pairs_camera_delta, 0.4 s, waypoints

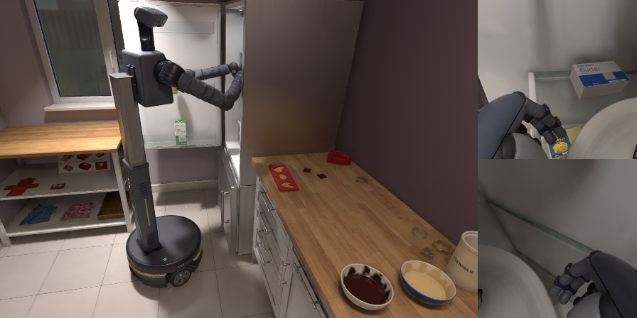R 183 -411 1787, 43 46 78, 54 56 -63, 64, tips 15 -12 123, 21 67 125, 4 67 125, -12 50 118, -25 51 106. L 64 -537 2035, 63 65 42, 30 30 -91, 64, tips 15 12 123, 21 -67 125, 4 -68 125, -12 -50 118, -25 -51 105. Base. Camera 764, 2 -89 -45

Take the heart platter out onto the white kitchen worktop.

R: position x=+19 y=+18 z=-4 rotation rx=-7.7 ry=+2.9 rz=-4.9 grip=-1 middle middle_x=+0 middle_y=+0 middle_z=+0 ring ring_x=+0 ring_y=+0 ring_z=+0 little little_x=+0 little_y=+0 little_z=+0 | L: position x=-4 y=+12 z=+3 rotation rx=+6.4 ry=-0.6 rz=+1.6 grip=-1 thumb thumb_x=+0 thumb_y=+0 thumb_z=+0 index index_x=+0 index_y=-1 index_z=+0 middle middle_x=+0 middle_y=+0 middle_z=+0 ring ring_x=+0 ring_y=+0 ring_z=+0 little little_x=+0 little_y=+0 little_z=+0 | base forward=+0 left=+0 turn_left=+0.0
